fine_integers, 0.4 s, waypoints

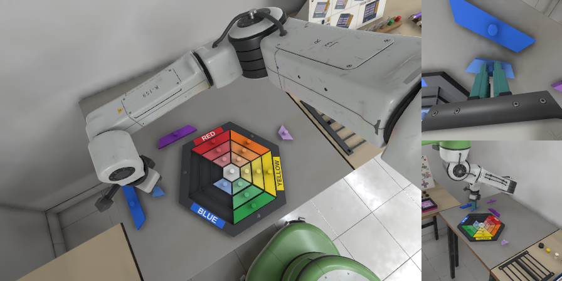R 695 187 24, 0 0 -100, 95 32 0, 12. Base. Head -45 66. Camera 484 153 607, 29 -29 -91, -71 -71 0
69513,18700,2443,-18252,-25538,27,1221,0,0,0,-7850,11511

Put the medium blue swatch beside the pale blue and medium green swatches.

69533,18706,4013,-18312,-25492,21,0,18,-10,0,-7850,11508
